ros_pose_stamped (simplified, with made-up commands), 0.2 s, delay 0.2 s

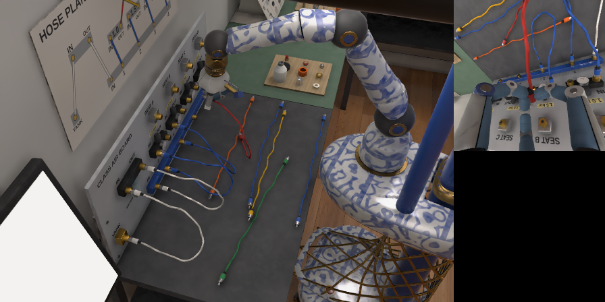R 565 185 1095, 22 -16 -96, 61 79 1, 7, tips 0 -10 129, 7 12 131, -9 -3 129. Base. Camera -54 1099 2029, 36 -59 -72, -86 -52 -1
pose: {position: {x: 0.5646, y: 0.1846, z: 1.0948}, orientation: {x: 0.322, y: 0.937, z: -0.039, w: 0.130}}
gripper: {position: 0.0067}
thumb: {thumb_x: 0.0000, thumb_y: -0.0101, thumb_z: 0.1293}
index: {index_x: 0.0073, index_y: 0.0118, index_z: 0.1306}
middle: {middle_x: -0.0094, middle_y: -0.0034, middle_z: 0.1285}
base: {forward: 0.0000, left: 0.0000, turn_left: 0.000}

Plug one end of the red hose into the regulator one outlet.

pose: {position: {x: 0.5807, y: 0.2554, z: 1.0145}, orientation: {x: 0.291, y: 0.947, z: -0.032, w: 0.134}}
gripper: {position: 0.0000}
thumb: {thumb_x: 0.0000, thumb_y: 0.0007, thumb_z: 0.1214}
index: {index_x: -0.0077, index_y: -0.0072, index_z: 0.1136}
middle: {middle_x: 0.0091, middle_y: -0.0044, middle_z: 0.1150}
